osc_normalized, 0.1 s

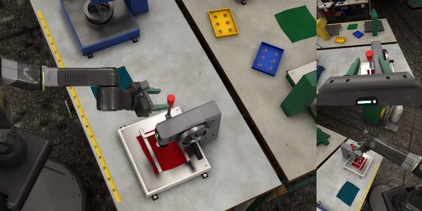R 332 -515 1189, 57 -57 -59, -71 -71 0, 55. Camera -374 -697 2580, 44 12 -89, 35 -94 5

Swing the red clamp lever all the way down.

[0.046, -0.047, -0.033, 0.000, 0.000, 0.000, 0.00]
